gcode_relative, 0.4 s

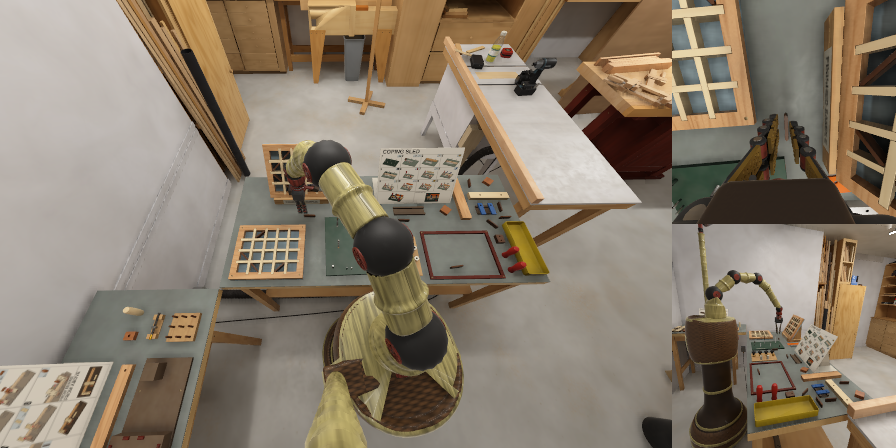R 701 204 939, 0 0 -100, 97 -23 0, 17. Base. Camera 48 180 1890, 48 -11 -87, -22 -98 0

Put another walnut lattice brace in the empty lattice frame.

G91 G1 X1.0 Y-0.5 Z-4.5
